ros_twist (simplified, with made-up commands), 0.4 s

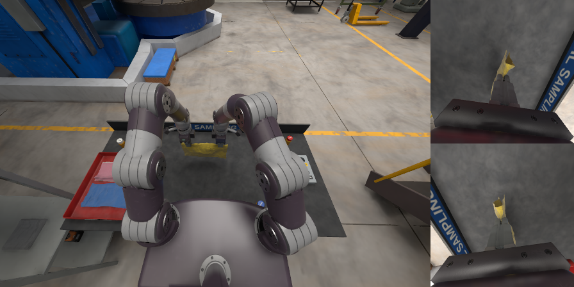R 472 -4 209, 0 -1 -100, -100 0 0, 2. L 469 176 207, -1 -1 -100, 100 0 -1, 2. Base. Camera 16 4 879, 57 3 -82, 5 -100 0

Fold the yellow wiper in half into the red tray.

right_twist: {linear: {x: -0.015, y: 0.103, z: -0.001}, angular: {x: 0.01, y: 0.00, z: 0.00}}
right_gripper: {position: 0.000}
left_twist: {linear: {x: -0.012, y: 0.102, z: 0.001}, angular: {x: 0.00, y: 0.00, z: 0.00}}
left_gripper: {position: 0.000}
cmd_vel: {linear: {x: 0.000, y: 0.000}, angular: {z: 0.000}}
